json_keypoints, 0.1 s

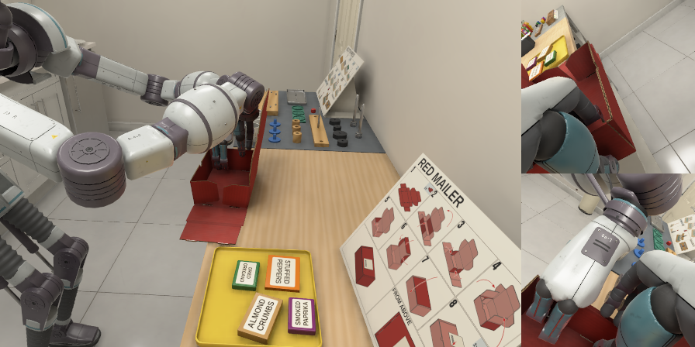R 757 99 960, 1 2 -100, 5 100 3, 30, tips 22 33 153, 30 85 155, 6 80 153. L 681 130 885, 1 -1 -100, 2 100 -1, 6, tips 20 -46 152, 29 -72 154, 6 -74 154. Base. Camera 847 -1011 1460, -3 88 -47, 100 4 3
{"right": {"points": [755.7, 96.3, 1079.5, 755.9, 74.6, 958.9, 758.6, 124.1, 960.1], "thumb": [21.5, 32.7, 153.2], "index": [29.8, 85.0, 155.1], "middle": [6.0, 80.3, 153.2]}, "left": {"points": [679.8, 130.6, 1005.1, 681.3, 142.8, 885.0, 680.8, 116.6, 885.2], "thumb": [20.2, -46.1, 152.5], "index": [29.4, -72.0, 154.1], "middle": [5.9, -73.5, 154.4]}, "base": [0.0, 0.0, 0.000]}

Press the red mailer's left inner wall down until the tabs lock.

{"right": {"points": [758.2, 97.9, 1061.7, 756.9, 69.9, 941.8, 759.8, 124.4, 941.5], "thumb": [21.7, 32.8, 153.2], "index": [29.8, 81.0, 154.2], "middle": [5.0, 95.9, 159.2]}, "left": {"points": [682.1, 131.6, 1005.9, 683.3, 144.0, 885.8, 682.8, 117.6, 886.0], "thumb": [20.2, -45.5, 152.3], "index": [29.3, -71.4, 153.6], "middle": [6.3, -74.2, 154.3]}}
